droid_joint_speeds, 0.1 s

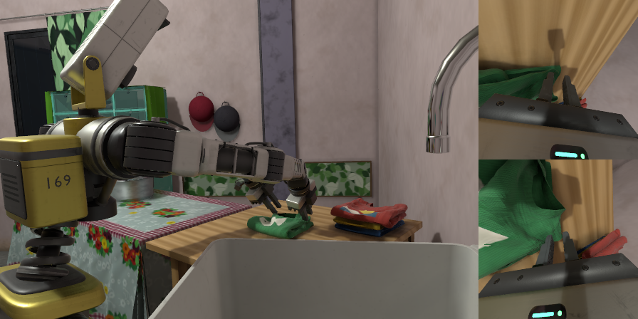R joints 77 7 -89 34 -103 44 -63, 716 -90 50, 55 19 -81, 83 0 56, 19. L joints 75 -5 -72 16 66 -45 -73, 724 51 51, 56 -20 -80, 82 0 57, 19. Torso joints 307. Base. Camera -337 -827 400, 71 70 -12, 70 -71 -5

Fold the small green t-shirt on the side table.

[-0.03, -0.03, 0.00, -0.06, -0.03, -0.14, -0.02, 0.83, -0.06, 0.07, -0.05, 0.13, -0.08, 0.17, 0.09, 0.83, 0.000, 0.000, 0.000, 0.00]
